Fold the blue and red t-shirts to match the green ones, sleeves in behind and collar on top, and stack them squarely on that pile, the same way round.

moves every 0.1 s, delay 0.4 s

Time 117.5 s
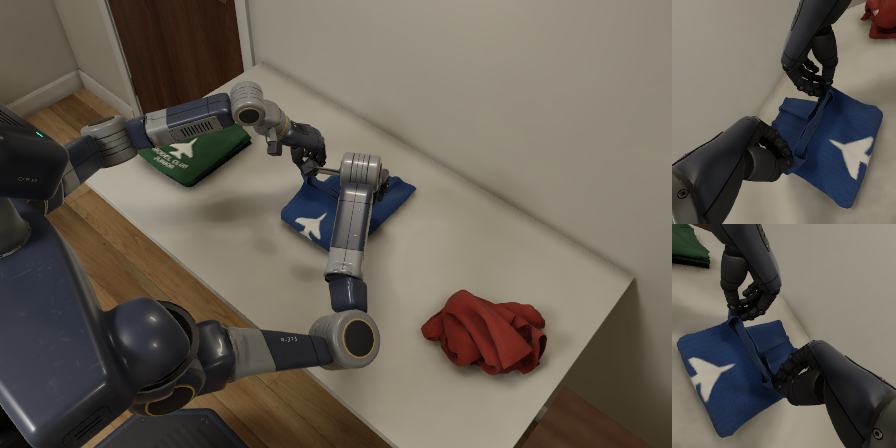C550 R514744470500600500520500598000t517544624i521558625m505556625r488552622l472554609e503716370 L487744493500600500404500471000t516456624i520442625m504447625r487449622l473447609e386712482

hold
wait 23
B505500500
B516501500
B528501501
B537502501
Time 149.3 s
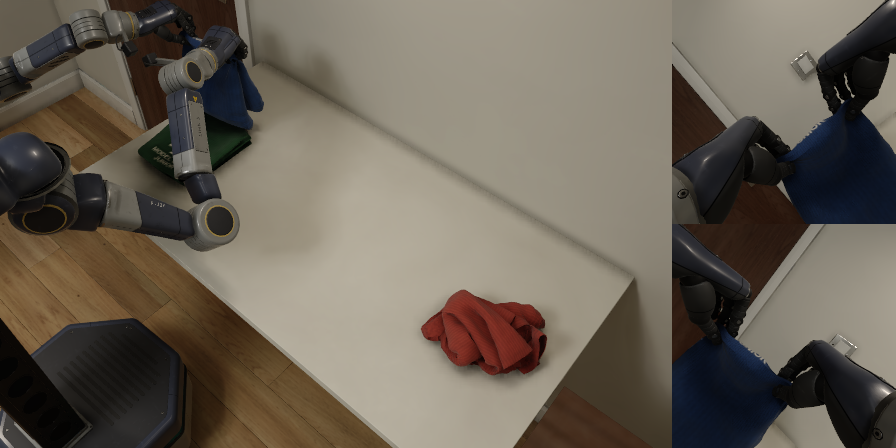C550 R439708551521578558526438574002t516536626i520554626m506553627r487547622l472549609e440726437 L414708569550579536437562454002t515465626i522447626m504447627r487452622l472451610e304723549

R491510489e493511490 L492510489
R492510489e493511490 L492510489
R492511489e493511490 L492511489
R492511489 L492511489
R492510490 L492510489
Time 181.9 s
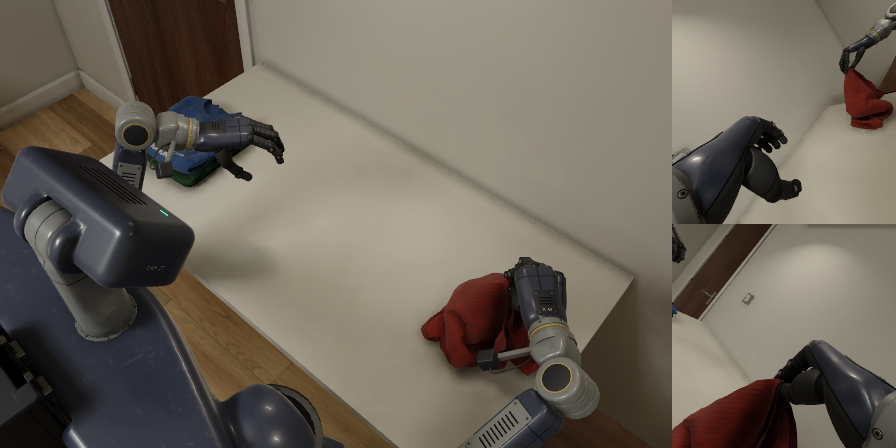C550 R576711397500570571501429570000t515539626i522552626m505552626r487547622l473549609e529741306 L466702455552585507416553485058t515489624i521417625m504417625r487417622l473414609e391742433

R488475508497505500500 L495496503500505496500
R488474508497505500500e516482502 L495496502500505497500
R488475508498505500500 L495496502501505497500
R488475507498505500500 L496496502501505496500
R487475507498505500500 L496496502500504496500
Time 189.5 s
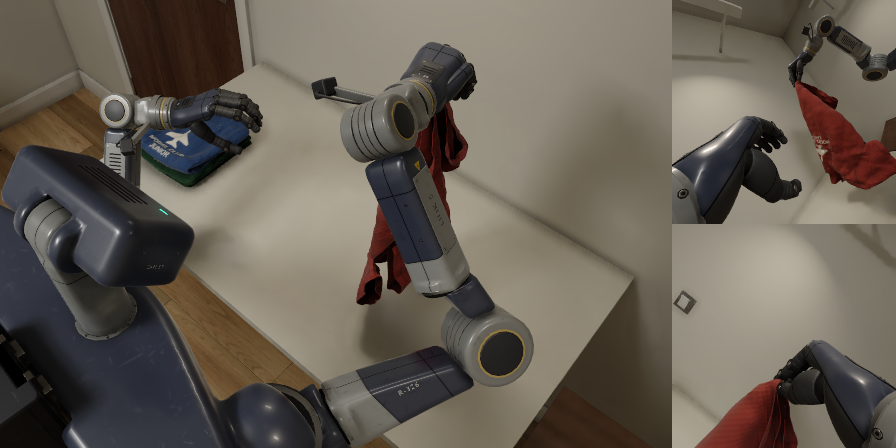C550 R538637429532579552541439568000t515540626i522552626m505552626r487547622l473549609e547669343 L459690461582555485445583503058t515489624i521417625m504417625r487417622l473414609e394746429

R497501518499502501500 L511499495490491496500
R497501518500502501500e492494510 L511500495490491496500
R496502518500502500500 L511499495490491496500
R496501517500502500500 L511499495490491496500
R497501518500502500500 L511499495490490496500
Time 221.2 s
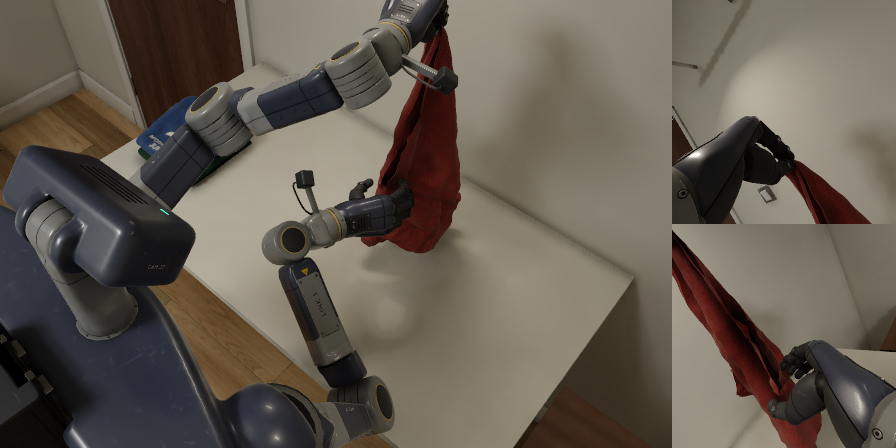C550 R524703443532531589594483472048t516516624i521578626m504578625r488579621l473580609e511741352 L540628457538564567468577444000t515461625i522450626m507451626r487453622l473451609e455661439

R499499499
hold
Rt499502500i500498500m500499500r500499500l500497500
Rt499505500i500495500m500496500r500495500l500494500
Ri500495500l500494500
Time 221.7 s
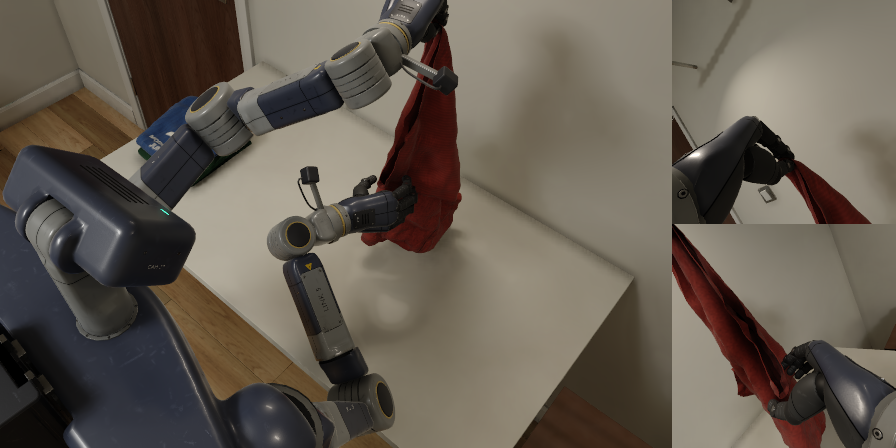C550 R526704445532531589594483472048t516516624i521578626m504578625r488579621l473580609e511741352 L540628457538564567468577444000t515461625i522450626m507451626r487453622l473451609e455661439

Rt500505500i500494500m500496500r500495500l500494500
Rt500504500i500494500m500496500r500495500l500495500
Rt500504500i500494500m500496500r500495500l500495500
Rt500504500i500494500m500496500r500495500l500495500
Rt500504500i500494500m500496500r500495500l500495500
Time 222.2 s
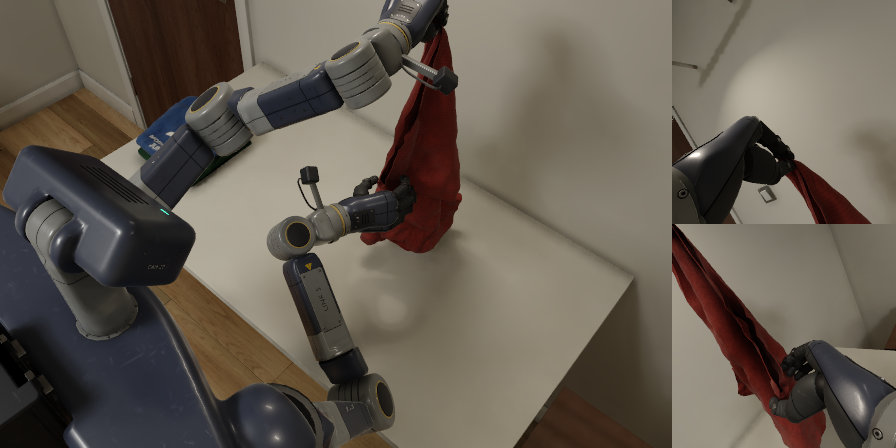C550 R526704445532531589594483472039t515520624i521573626m504575625r488574622l473574609e511741352 L540628457538564567468577444000t515461625i522450626m507451626r487453622l473451609e455661439

Rt500504500i500494500m500496500r500495500l500495500
Rt500504500i500494500m500496500r500495500l500495500
Rt500505500i500494500m500496500r500495500l500496500
Rt500505500i500494500m500496501r500495500l500496500
Rt500505500i500494500m500496501r500495500l500496500
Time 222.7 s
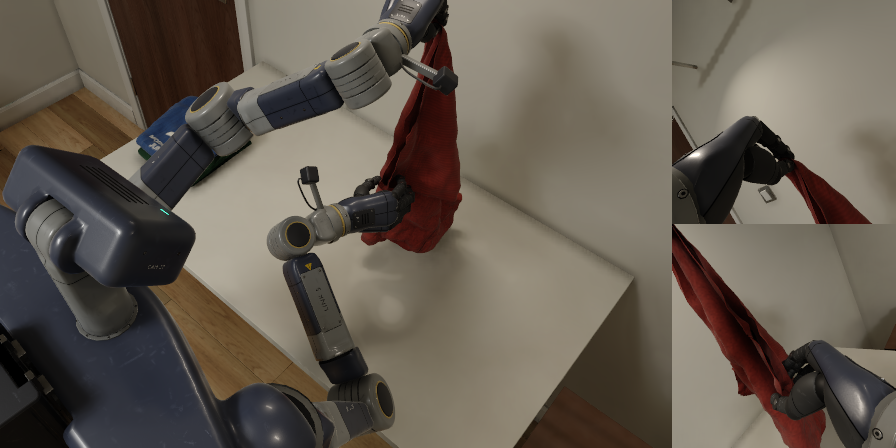C550 R526704445532531589594483472026t515526624i521564626m504569625r488567622l472567609e511741352 L540628457538564567468577444000t515461625i522450626m507451626r487453622l473451609e455661439

Rt500505500i500494500m500495500r500495500l500496500
Rt500505500i500493500m500494500r500495500l500495500
Rt500505500i500493499m500494500r500495500l500495500
Rt500505500i500494498m500494500r500495500l500495500
Rt500505500m500494500r500495500l500495500
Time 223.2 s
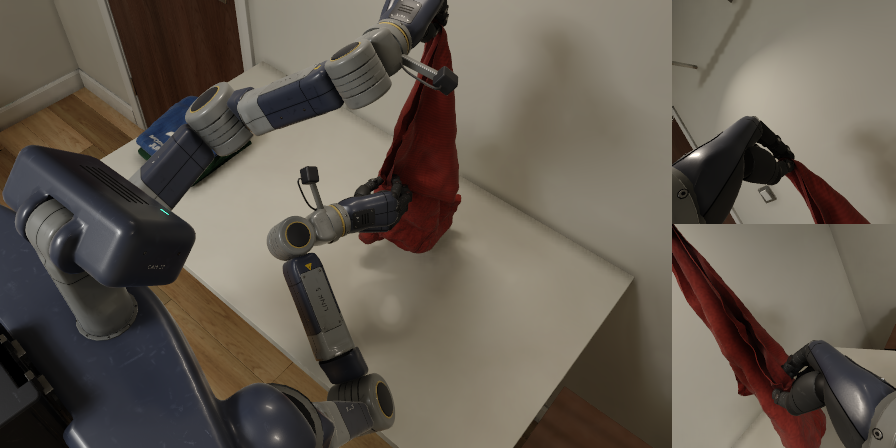C550 R526704445532531589594483472012t515533624i521555626m504563626r488559622l472560609e511741352 L540628457538564567468577444000t515461625i522450626m507451626r487453622l473451609e455661439

Rt500507500m500494500r500495500l500495500
Rt500508499m500494499r500495500
Rt500504499i499496499m500493499l501497500
Rt501515495i498493498m500495498
Rt503528488i497486494m501492495
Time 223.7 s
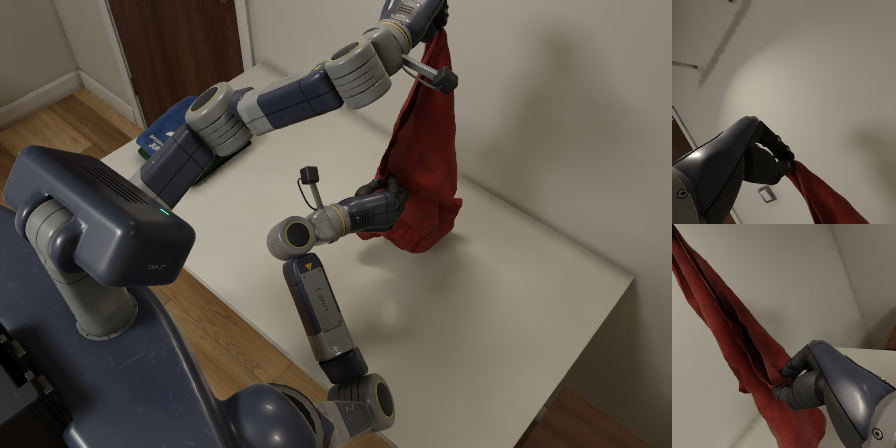C550 R526704445532531589594483472000t515537625i522550626m504554626r488551622l472552609e511741352 L540628457538564567468577444000t515461625i522450626m507451626r487453622l473451609e455661439

Rt505541479i497479490m501490493
hold
hold
hold
hold
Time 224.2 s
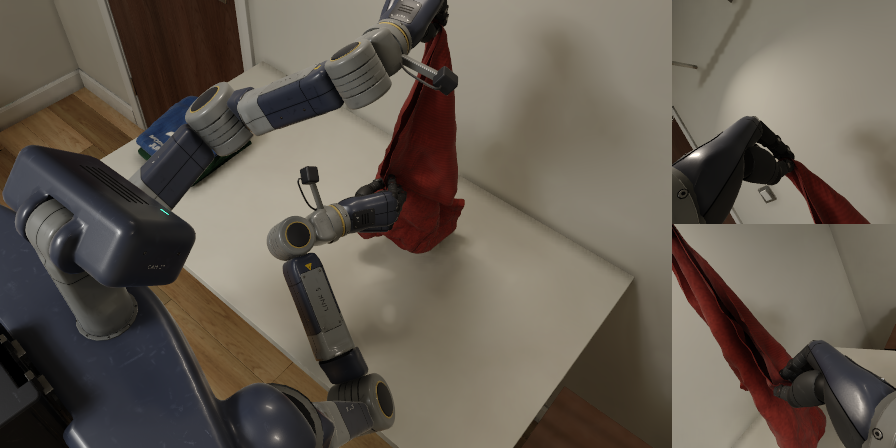C550 R526704445532531589594483472000t514538625i520551626m504551626r488547622l473549609e511741352 L540628457538564567468577444000t515461625i522450626m507451626r487453622l473451609e455661439

hold
R500499499
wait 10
R500499500
hold
hold
hold
hold
hold
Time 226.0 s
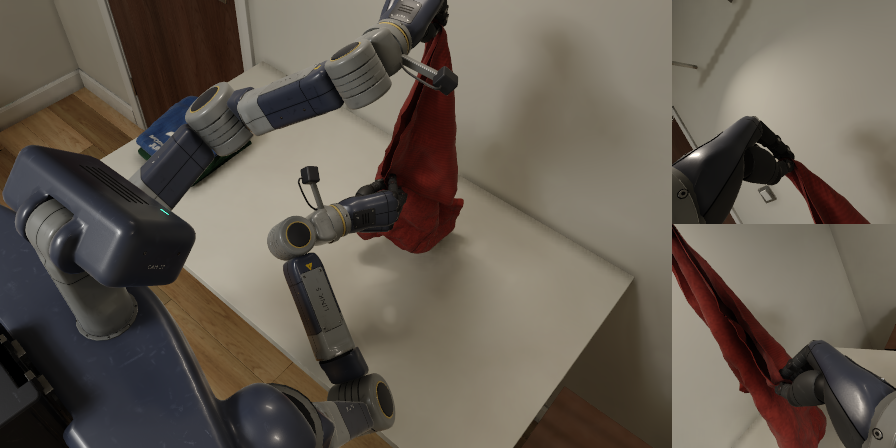C550 R526703445532531589594483472000t514541625i522552626m502549625r488547622l473548609e511741352 L540628457538564567468577444000t515461625i522450626m507451626r487453622l473451609e455661439

hold
hold
R502499495499500499500 L497500499499501500500
R505498490497499497500 L494500500
R506496488496498496500 L492500501499502500500
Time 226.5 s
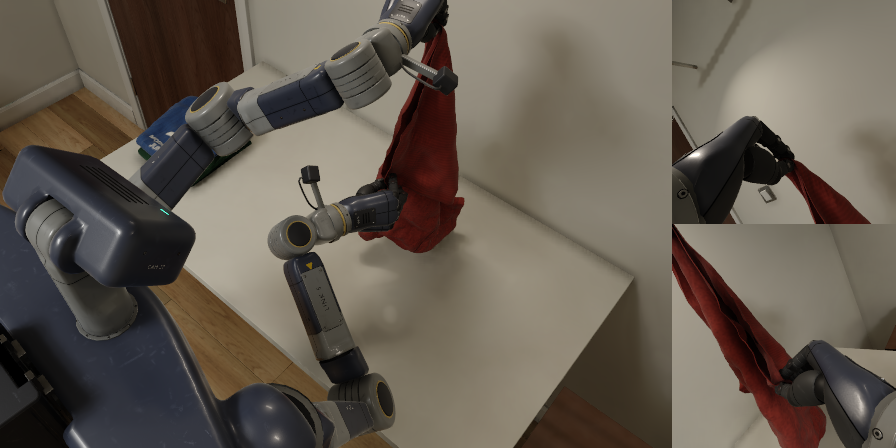C550 R526703446532531589594483472000t514541625i522552626m502549625r488547622l473548609e511740353 L540628457538564567468577444000t515461625i522450626m507451626r487453622l473451609e455661439

R507495487495498495500m503491496e509501491 L491501501499502501500
R508496486495499494500e509501490 L490501501499502501500
R509496485495499494500 L489501501499502501500
R509495484494498494500 L488502501498503501500
R509493484493497493500 L488501501498503501500
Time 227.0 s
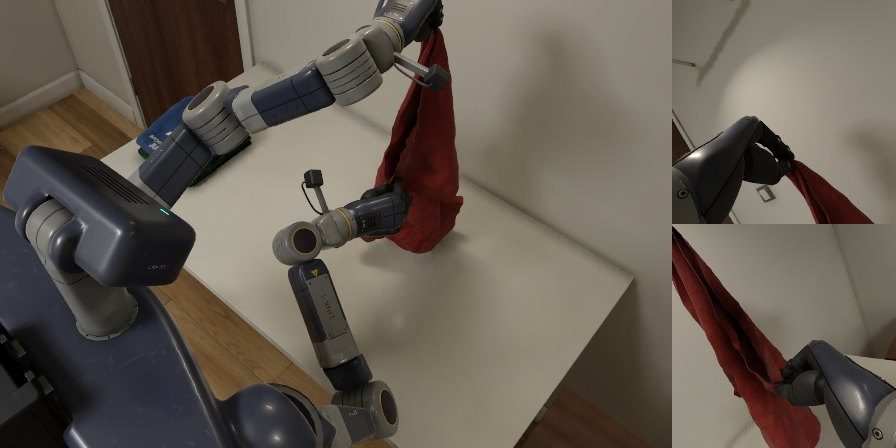C550 R528703442532534588594478475000t514541625i522552626m502549625r488547622l473548609e512742350 L538629458540565565466576444000t515461625i522450626m507451626r487453622l473451609e453661441

R509493483493497492500 L487501501498503501500
R509493482493498492500 L487502501498503501500
R509492483492498492500 L486503500498504502500e488503509
R509491483491497491500 L485502500498504502500
R507490484491495491500 L485502499498503501500
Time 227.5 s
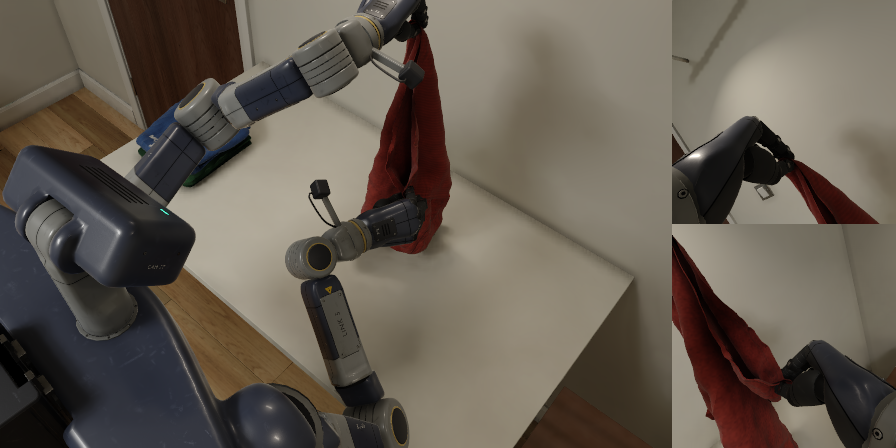C550 R534700433533540585591463482000t515541625i522552626m505550625r488547622l473548609e516743343 L532630459541568561462573444000t515461625i522450626m507451626r487453622l473451609e449663445

R506490485491494492500e514496488 L486503498498503501500
R506490486491494492500e515494488 L487503498499503501500
R506490487490493492500 L487503498499502501500
R505489488490492492500 L486503498498502502500
R505489488491493492500m500490494 L486504498
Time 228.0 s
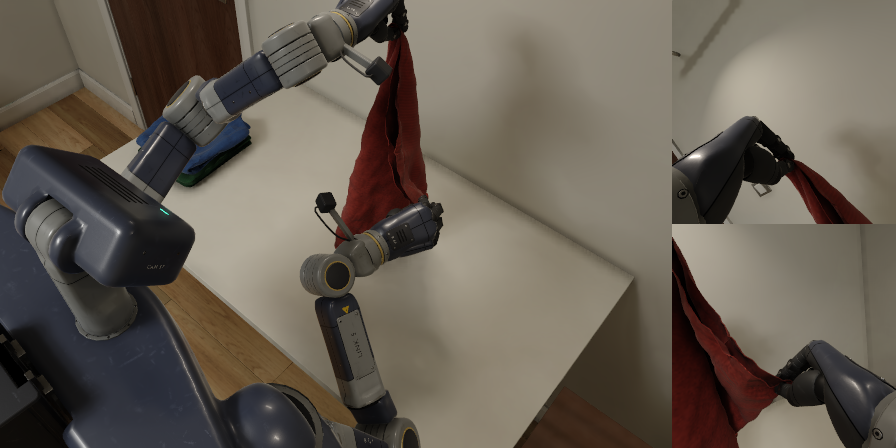C550 R538696424534549580585447496000t514541625i522552626m505550626r488547622l473548609e520744336 L525632459544571555456570444000t515461625i522450626m507451626r487453622l473451609e443665450

R505489488491493492500 L487504497499502501500
R504488489490492492500 L487503496499502501500
R503487489490492491500 L487503496498502502500
R503488489491493492500 L487504497498502502500
R503488490491493492500 L487504497499502501500
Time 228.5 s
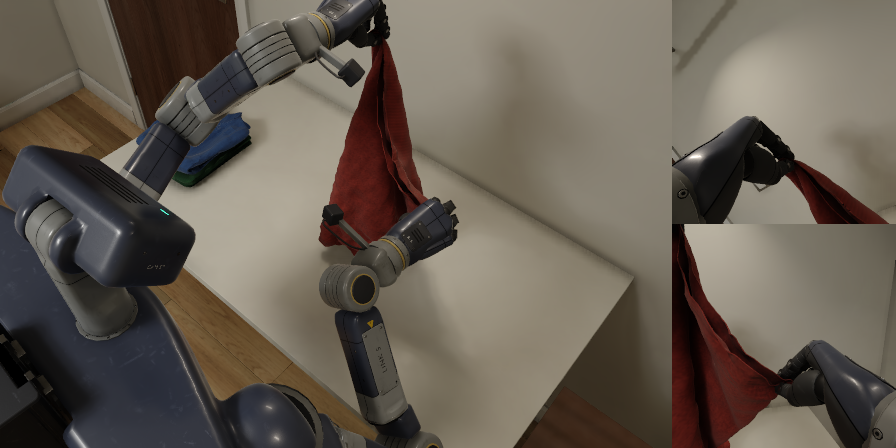C550 R542691417532558575575436518000t514542625i522552626m505550626r488547622l473548609e528740330 L518634458544573552452568444000t515461625i522450626m507451626r487453622l473451609e439668453

R503486490491493492500t506536481e519479490 L487504496499502501500
R502486490491493492500 L487504496498502501500
R502486490490493492500 L487504496498502501500e492504504
R502485491490492492500 L487504496499502502500e491503504
R501485491491493492500 L487504495499502502500e494504503
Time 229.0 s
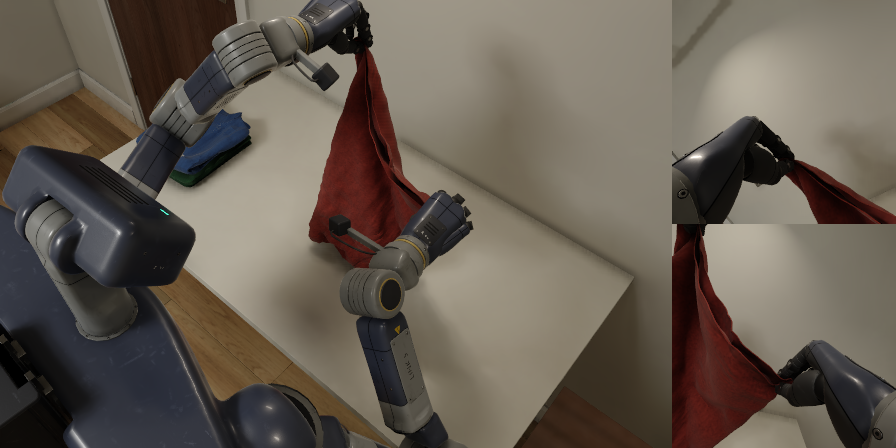C550 R544685412532566568560431540000t514542624i522552626m505551625r488547622l473548609e537732325 L511637457544576548448565445000t515461625i522450626m507451626r487453622l473451609e435671455

R501484490492495494500 L487504495498502501500e495506503
R500483490493496496500 L487504495498502501500e494505503
R500482491495499498500 L487504495
R500481491497503500500 L488504495499501501500
R499480490498504502500 L487504495499502501500
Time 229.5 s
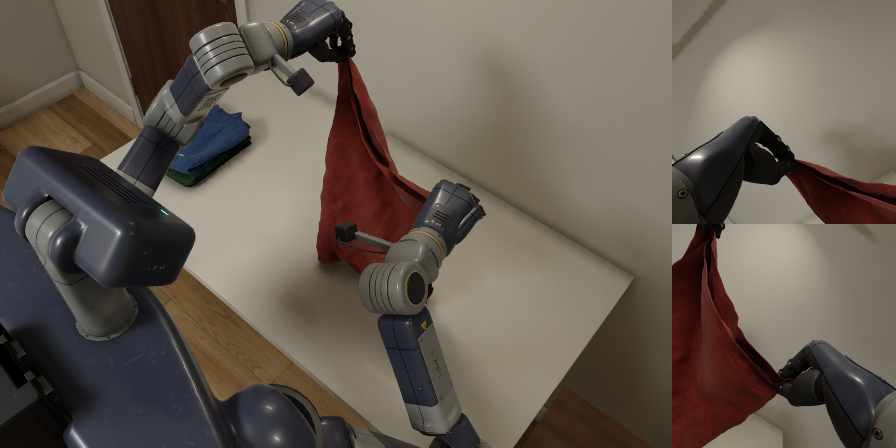C550 R546677406534573559543432560000t514542624i522552626m505551626r488547622l473548609e546719320 L504640455544578544444562445000t515461625i522450626m507451627r487453622l473451609e431673457

R499478490498504502500 L487504495
R498478491498503501500 L488503495499501501500e493500502
R498478492498503501500 L489503495499501502500e489497503
R498479492498503501500 L489503494e489498503
R498480492498503501500 L490503494e489499503
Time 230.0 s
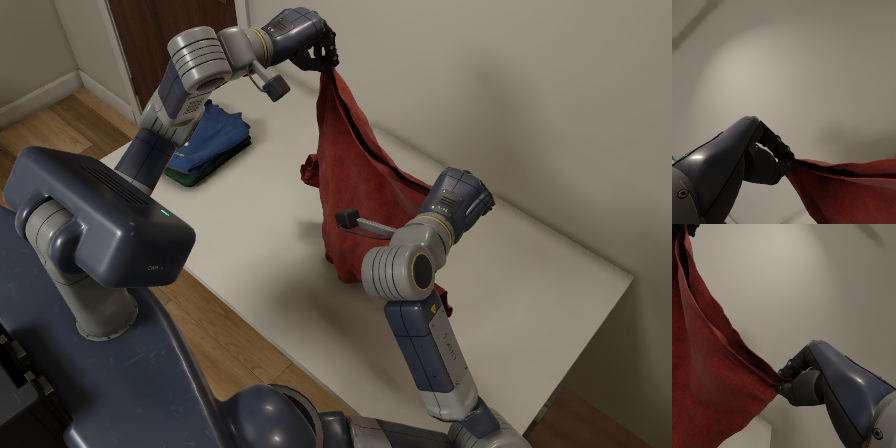C550 R546667401535577553544437564000t514542624i522552626m505551626r488547622l473548609e552706322 L498642452544580541442560445000t515461625i522450626m507450627r487453622l473451609e428675458

R498481493499503501500 L491503495499501500500e488498502
R498482494499502501500e502475495 L492503496499501501500e489498502
R499483494498502501500e502473486 L492502496499501501500e490498502
R499484494499502501500e501474485 L493501496e488497502
R498487495499502501500e500479489 L494501496500501500500e489497501
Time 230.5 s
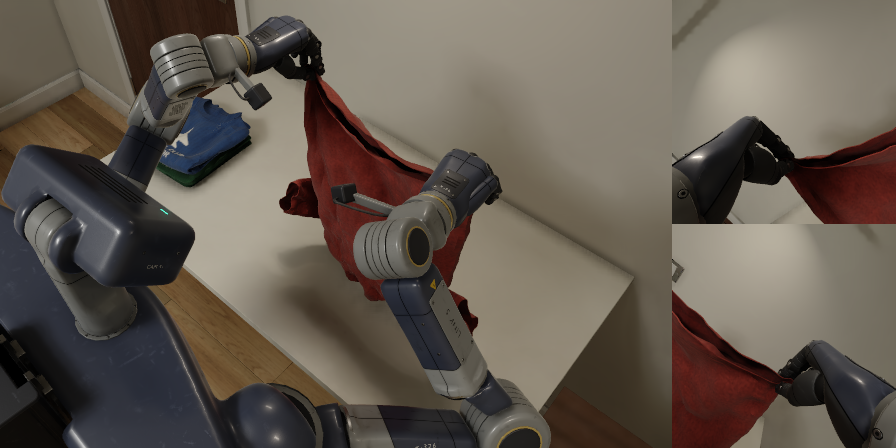C550 R546656396536580548549440564000t514542624i522552626m505551626r488547622l473548609e554691325 L492645450543581539440559446000t515461625i522450626m507450627r487453622l473451609e423674460

R498489496e499483492 L494501496e490498501
R498493497 Le494499501
hold
hold
hold
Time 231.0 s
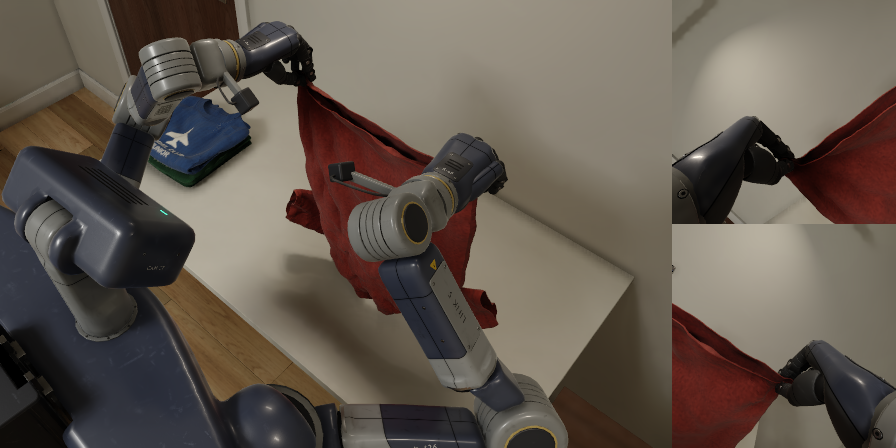C550 R545648394536582544552443563000t514542624i522552626m505551626r488547622l473548609e555677320 L489646448543582538439558446000t515461625i522450626m507450627r487453622l473451609e416672461

hold
hold
hold
hold
hold
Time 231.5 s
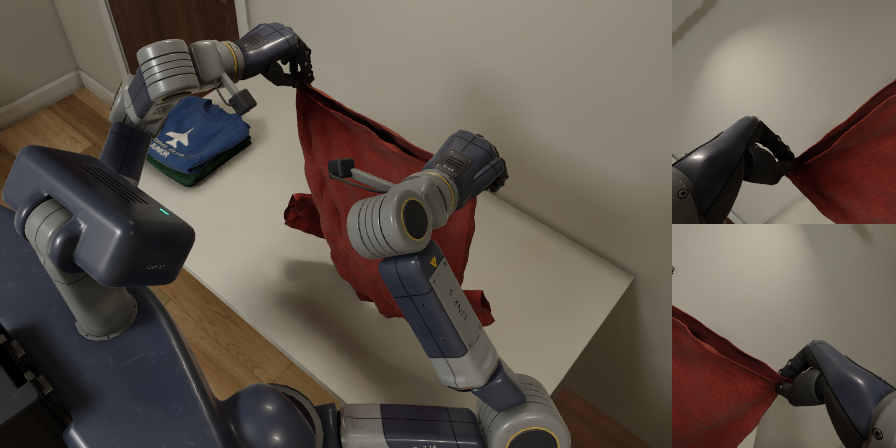C550 R545647394536582544552443563000t514542624i522552626m505551626r488547622l473548609e554675318 L488646448543582538438557446000t515461625i522450626m507450627r487453622l473451609e415672461

hold
hold
hold
hold
hold
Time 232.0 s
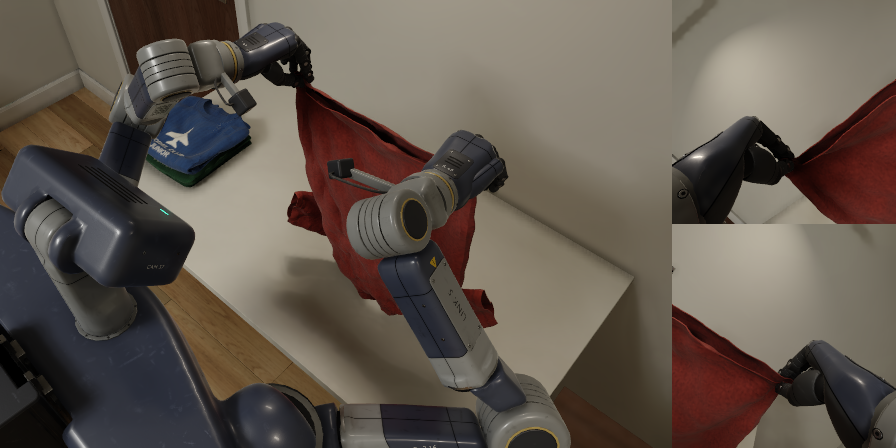C550 R545647394536582544552443563000t514542624i522552626m505551626r488547622l473548609e554675318 L488646448543582538438557446000t515461625i522450626m507450627r487453622l473451609e415672461

hold
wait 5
Le508506500
Le519512499
Le521512498
hold
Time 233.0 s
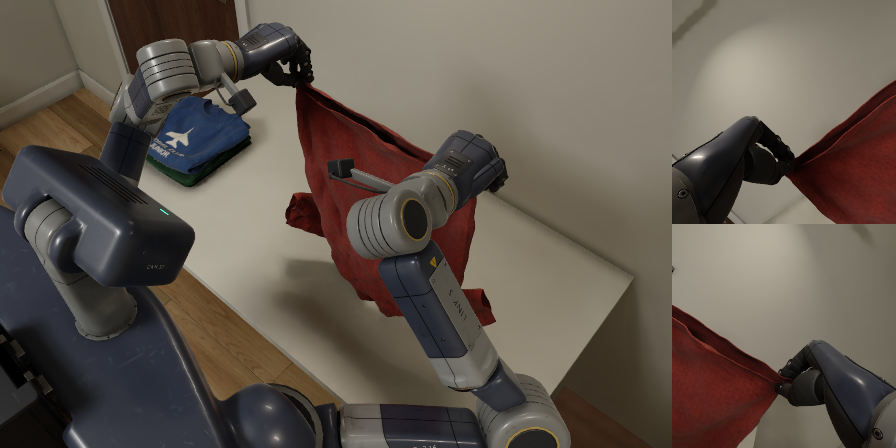C550 R545647394536582544552443563000t514542624i522552626m505551626r488547622l473548609e554675318 L488646448543582538438557446000t515461625i522450626m507450627r487453622l473451609e415672461

hold
hold
hold
B496502500
B487506501
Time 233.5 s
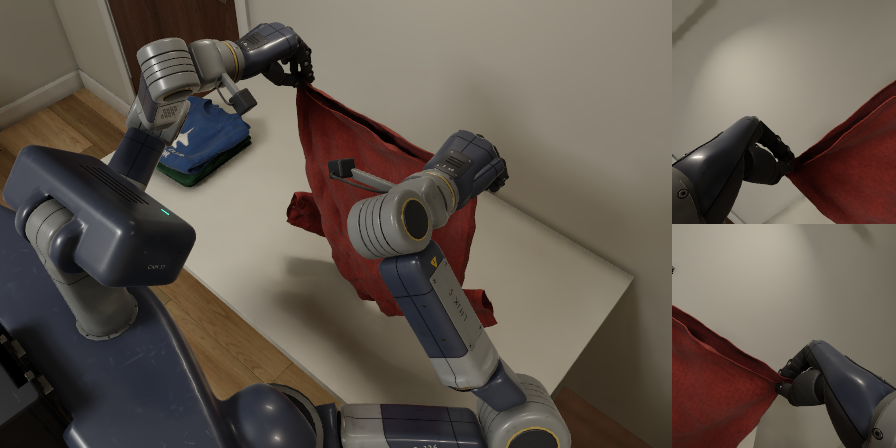C550 R545647394536582544552443563000t514542624i522552626m505551626r488547622l473548609e554675318 L488646448543582538438557446000t515461625i522450626m507450627r487453622l473451609e422676460

B475510502
B465515502
B456519503
B450522503
B445523504
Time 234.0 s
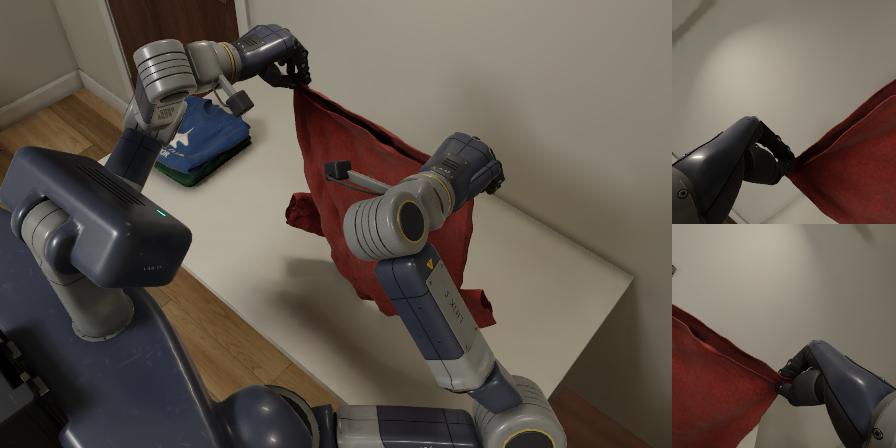C550 R543647393536582544552443564000t514542624i522552626m505551626r488547622l473548609e552675318 L486647447543582538438557446000t515460625i522450626m507450627r487453622l473451609e419676459

B443524504
B443525504
B444524503
B448522503
B454519503
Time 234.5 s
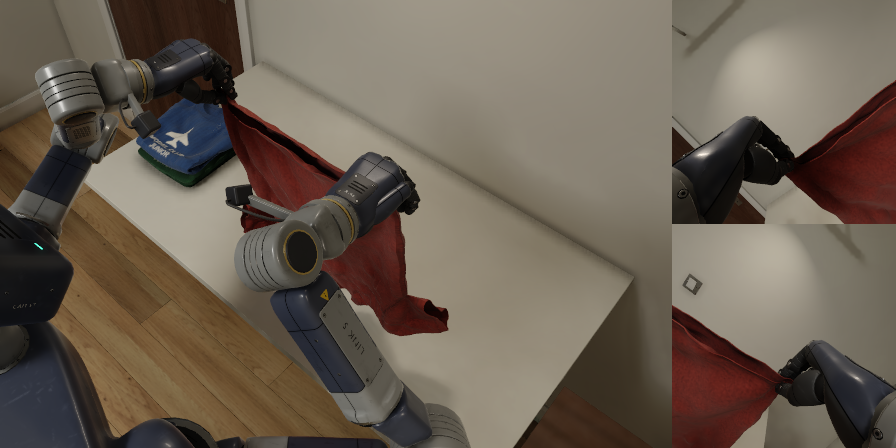C550 R513647383536582545551443564000t514542624i522552626m505551626r488547622l473548609e527675309 L456646436543582538439558445000t515461625i522450626m507450627r487453622l473451609e392675449

B462516503
B471513502
B482508502
B493503501
hold
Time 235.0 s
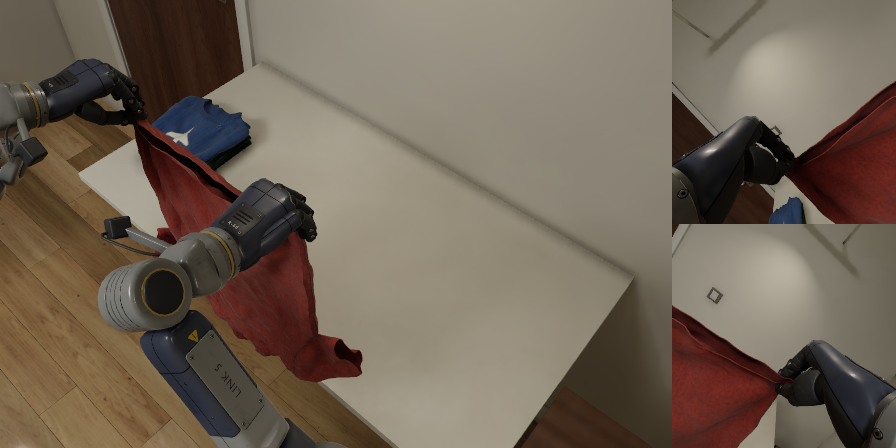C550 R483646372535582545550443565000t514542624i522552626m505551626r488547622l473548609e497675298 L425646425543582539440558444000t515461625i522450626m507450627r487453622l473451609e361676436

hold
hold
hold
L495498497
hold
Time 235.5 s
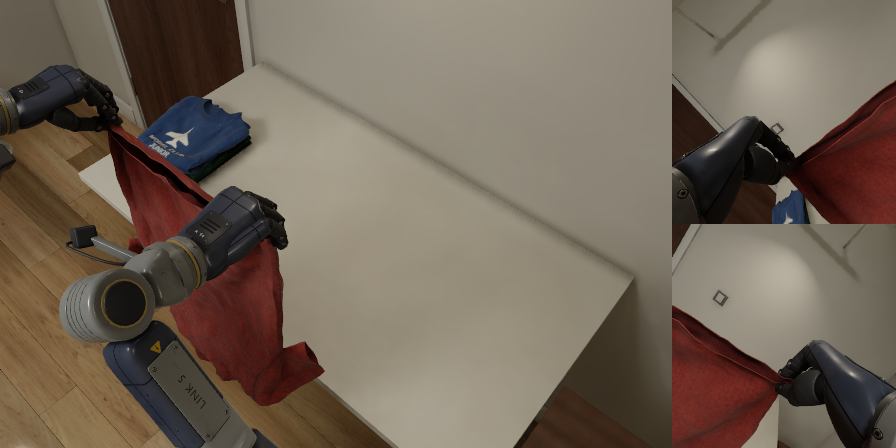C550 R477647370535582545550443565000t514542624i522552626m505551626r488547622l473548609e489675295 L419646423542582539440557444000t515461625i522450626m507450627r487453622l473451609e351676433

hold
R501500500
hold
hold
hold
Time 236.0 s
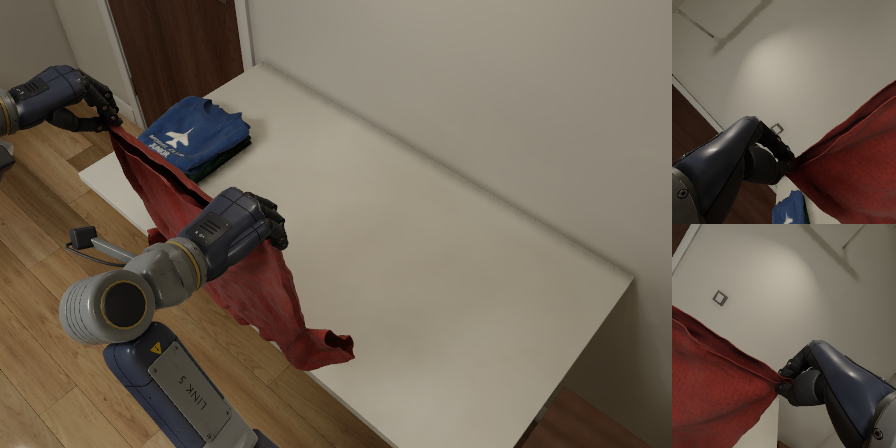C550 R477646370535582545550443565000t514542624i522552626m505551626r488547622l473548609e489675295 L418646422542582539440558444000t515461625i522450626m507450627r487453622l473451609e352676433

hold
hold
hold
hold
hold
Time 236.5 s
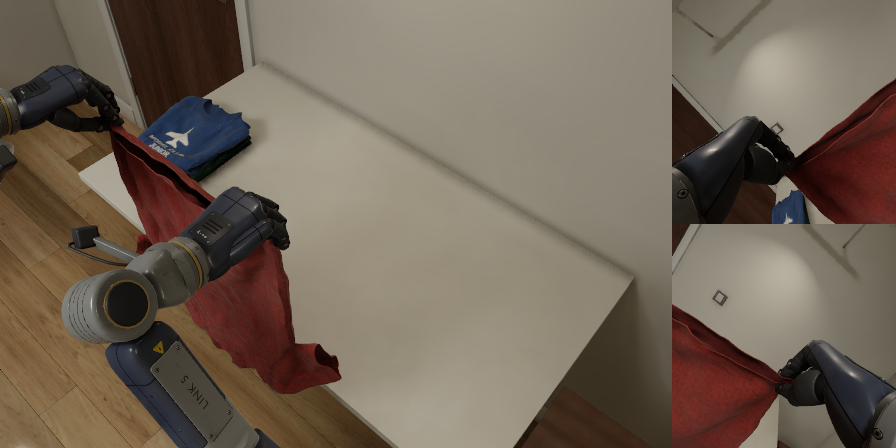C550 R477647370535582545550443565000t514542624i522552626m505551626r488547622l473548609e489675295 L418646422542582539440557444000t515461625i522450626m507450627r487453622l473451609e351676433

hold
hold
hold
hold
hold
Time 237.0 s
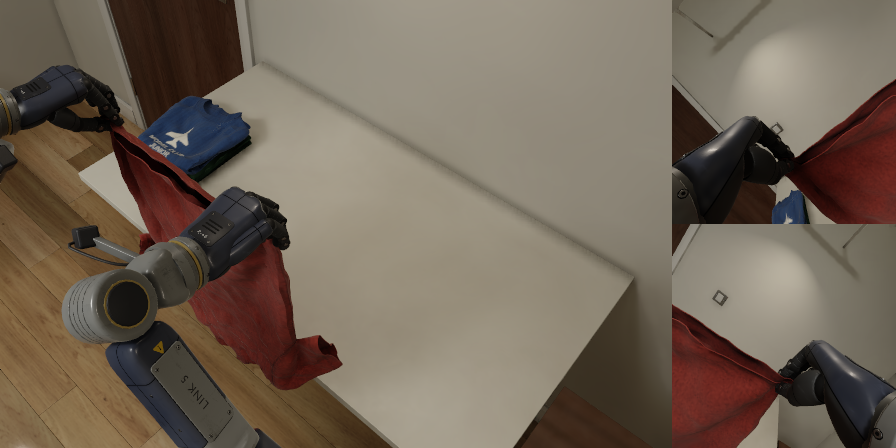C550 R477647370535582545550443565000t514542624i522552626m505551626r488547622l473548609e489675295 L419646422542582539440557444000t515461625i522450626m507450627r487453622l473451609e351676433

hold
hold
hold
hold
hold
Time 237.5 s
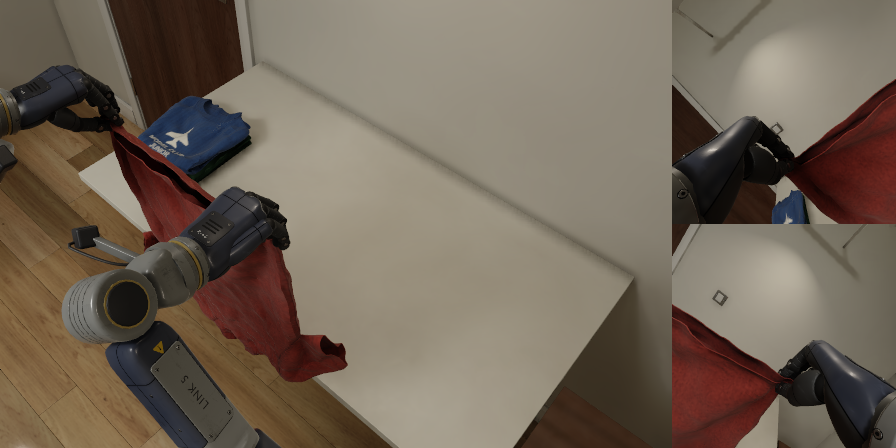C550 R477647370535582545550443565000t514542624i522552626m505551626r488547622l473548609e489675295 L419646422542582539440557444000t515461625i522450626m507450627r487453622l473451609e351676433

hold
hold
hold
hold
hold
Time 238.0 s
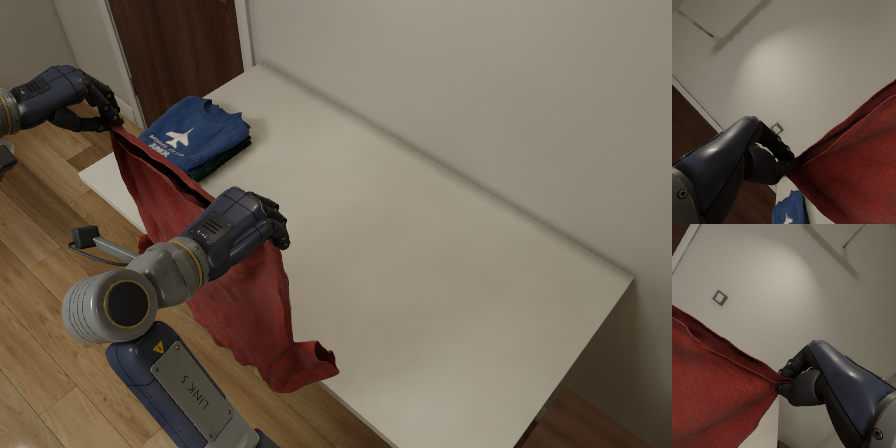C550 R477647370535582545550443565000t514542624i522552626m505551626r488547622l473548609e489675295 L419646422542582539440557444000t515461625i522450626m507450627r487453622l473451609e351676433

hold
hold
R497504497e500499496 L497504497e496502500
R496508495499501501500e501500491 L496508496499499501500e492499501
R495511494e501498486 L495510495e487498501
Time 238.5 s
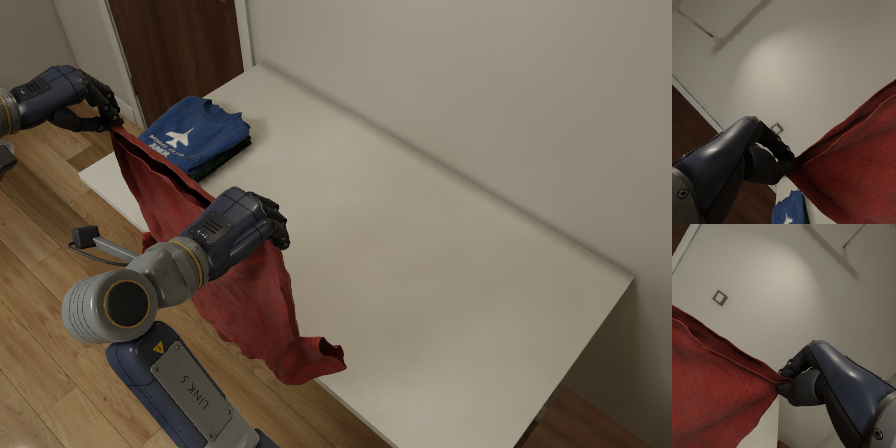C550 R477647370535582545550443565000t514542624i522552626m505551626r488547622l473548609e489675295 L419646422542582539440557444000t515461625i522450626m507450627r487453622l473451609e351676433

R494512494498501501500e500495482 L494511495499499501500e483496502
R494513494e500495482 L494514495498499502500e481497501
R494514494498501502500e500500488 L494515495498499502500e482497501
R495515494498501502500e501504493 L495516494498499502500e482496500
R495517494498501502500e500503491 L495517494498499502500e481495500
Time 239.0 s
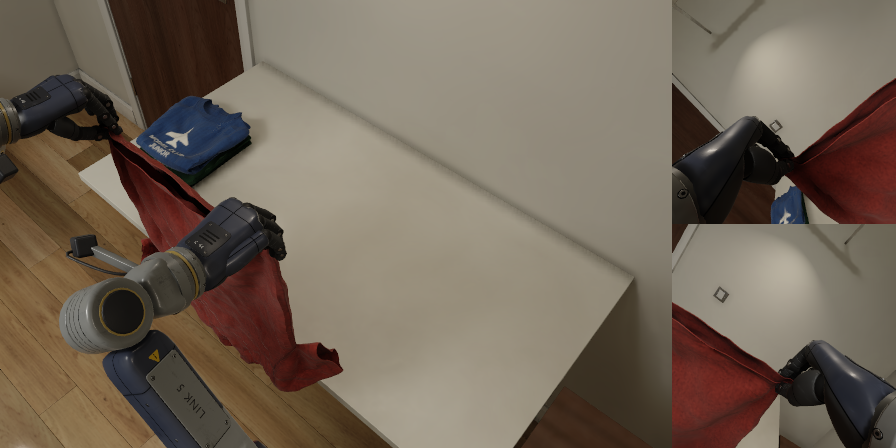C550 R475651368535583544552444565000t514542624i522552626m505551626r488547622l473548609e489675291 L417650421541583539440556443000t515460625i522450626m507450627r487453622l473451609e348675433

R495518494498501502500e500503490 L495518495498499502500e483498500
R495519494498501502500e500502489 L495519495498499502500e488503500
R496521495497502502500e500504491 L496521496497499503500e489503501
R498523496497502502500e500507495 L497522497497499503500e490503500
R498524498497501502500 L498524499498499503500e489504500
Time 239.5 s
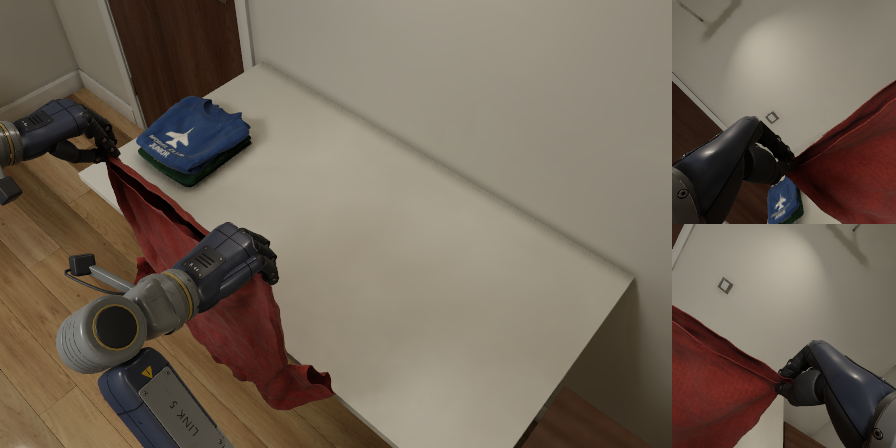C550 R473660365533586540555448566000t514542624i522552626m505551626r488547622l473548609e489674284 L414660419537585537439552440000t515460624i522449626m507450627r487453622l473451609e338673433

R499525499497500502500 L499526500498499503500e486502499
R500526500497500502500 L500527500497500502500e485503498
R501527500497500502500 L500527500497500502500e488506499
R501528500497500503500 L500528501497500503500e494511500
R501528501497500503500 L500528501497500503500e496517502
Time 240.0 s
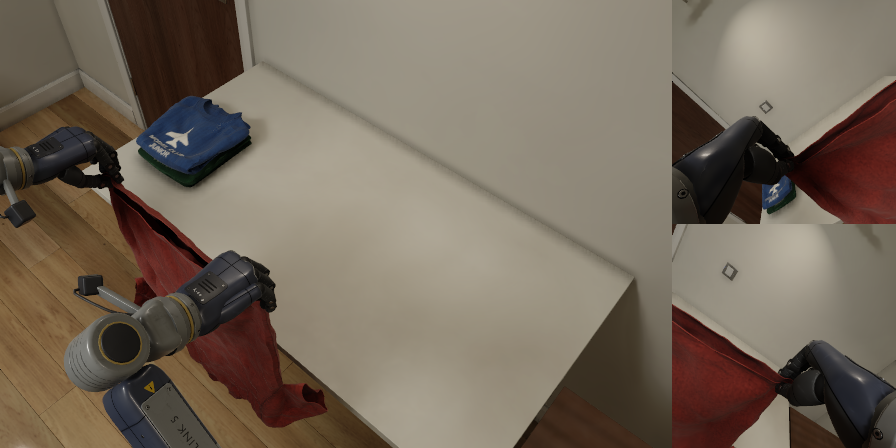C550 R471673363530589535558454567000t514542624i522552626m505551626r488547622l473548609e489678280 L413673417532589533438546436000t515460624i522449626m507450627r487453622l473451609e331674433

R501528502497500502500 L501528502497500502500e495517501
R501528501498500502500 L501528502498500502500
R501527501498500502500 L501527502498500503500
R502526501497500502500 L501526502497500503500
R502526502497500503500 L502525502497500502500
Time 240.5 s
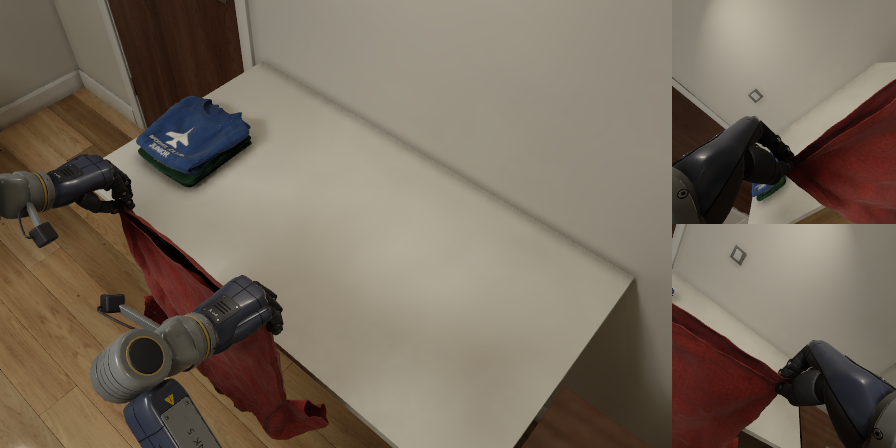C550 R472689364526592529560461570000t514542624i522552626m505551626r488547622l473548609e489687278 L414689418527592528436539434000t515460624i522449626m507450627r487453622l473451609e326679433

R502525502497500503500e497513495 L502525502498500502500e497512500
R503523503497500502500e497511495 L502524503498500502500e498512500
R505522504 L503522505498500502500e501519498
R507522506499500501500e495520500 L506522508498500502500
R509522509498500502500e495520503 L508522509
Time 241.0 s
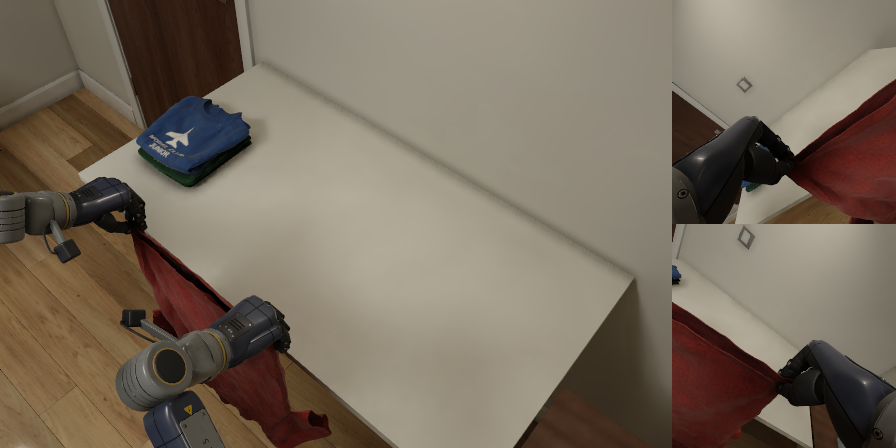C550 R473704365521595525562468571000t514542624i522552626m505551626r488547622l473548609e488697275 L415704419523595523434532432000t515460624i522449626m507450627r487453622l473451609e324688433

R510521512498500502500e497514504 L510520512499500501500
R512520513e497509504 L512520514498500502500
R513519515499500501500 L513520515
R514519516498500501500 L514519516499500501500
R515519516498500501500 L515519517499500501500
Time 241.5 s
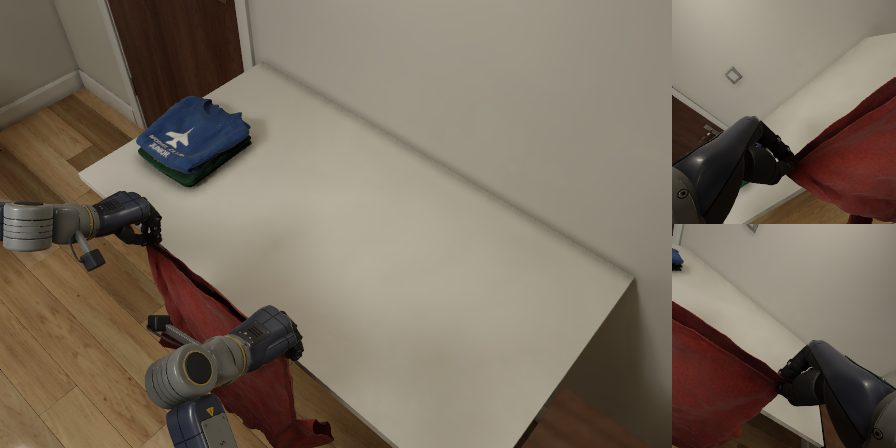C550 R477717369518596521563473573000t514543624i522552626m505551626r488547622l473548609e485706274 L418717423519596520433528431000t515460624i522449626m507450627r487453622l473451609e324696432

R515518516499500501500 L515519517499500501500
R515518517499500501500 L515518516498500501500
R515518516499500501500e500503510 L514517516498500501500e510504500
R514518515499500502500e500501510 L514517516499500501500e510503501
R514517515499500501500 L513517515499500501500e511504500
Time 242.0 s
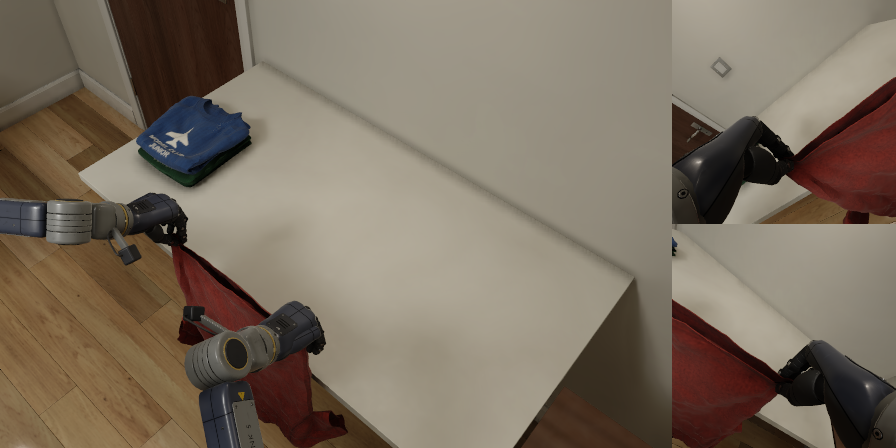C550 R486729378516597517564477574000t514543624i522552626m505552626r488547622l473548609e485710278 L427729433516597517432524430000t515460624i522449626m507450627r487453622l473451609e326701431

R514516515499500501500 L513517514499500501500e512506499
R514516515499500501500 L513517515499500501500e513505499
R513516515499500501500 L514516516499500501500e514503500
R513516515499500501500 L513516516499500501500
R513515514499500501500 L513515514499500501500
